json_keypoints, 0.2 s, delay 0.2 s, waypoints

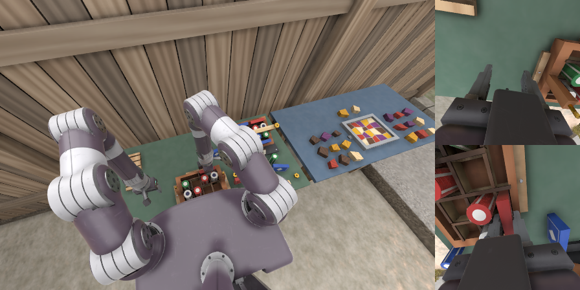R 352 -73 68, 0 0 -100, 100 0 0, 24. L 313 223 100, 0 0 -100, -5 -100 0, 57. Base. Camera 8 -20 908, 50 -16 -85, -31 -95 0
{"right": {"points": [352.3, -72.5, 188.1, 330.0, -72.8, 68.2, 373.6, -72.7, 68.0]}, "left": {"points": [313.7, 224.0, 220.2, 311.3, 184.8, 100.4, 315.1, 262.2, 100.0]}, "base": [0.0, 0.0, 0.000]}

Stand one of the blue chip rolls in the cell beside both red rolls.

{"right": {"points": [357.7, -85.2, 238.1, 336.5, -85.4, 118.0, 380.0, -85.3, 118.2]}, "left": {"points": [314.4, 223.5, 220.2, 311.1, 184.6, 100.3, 315.4, 262.0, 100.1]}, "base": [0.1, 0.6, 0.000]}
